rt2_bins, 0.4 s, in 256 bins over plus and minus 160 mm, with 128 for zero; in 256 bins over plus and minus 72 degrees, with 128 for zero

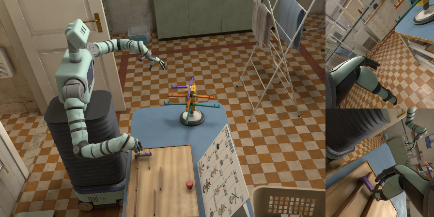R 390 -453 62, 30 0 -95, 2 100 0, 20, tips 13 23 104, 20 55 105, 5 56 105. L 506 241 150, 0 0 -100, -100 0 0, 81, tips 13 10 103, 18 -89 104, 3 -90 105. Base. Camera 599 -1637 1256, -4 79 -61, 99 -3 -10

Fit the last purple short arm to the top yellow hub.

0 129 129 128 128 128 128 193 128 128 128 128 128 128 128 128 128 128 128 128 128 128 128 0 128 128 128 128 128 128 128 128 128 128 128 128
